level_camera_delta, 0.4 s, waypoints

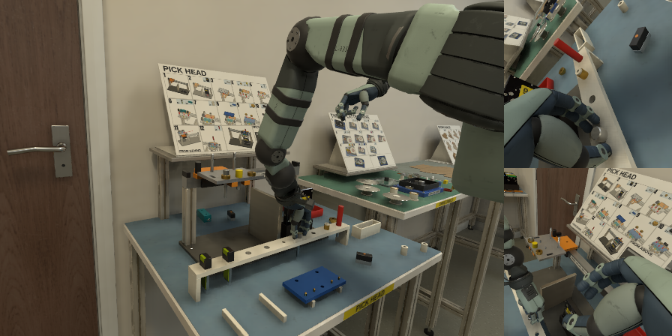R 283 10 830, -24 82 -52, -91 0 41, 29, tips 12 18 105, 20 60 105, 5 61 105, -8 34 55. L 144 324 720, -1 100 0, -63 0 -78, 24, tips 13 -21 104, 20 -58 106, 5 -58 105, -9 -33 56. Base. Camera 401, 1 21 98, 100 -5 0

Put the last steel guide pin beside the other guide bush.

R500500500500500500501t500500499m500500500r500500500 L500500500500500500491t500496500i500506500m500505500r500500499 B500500500
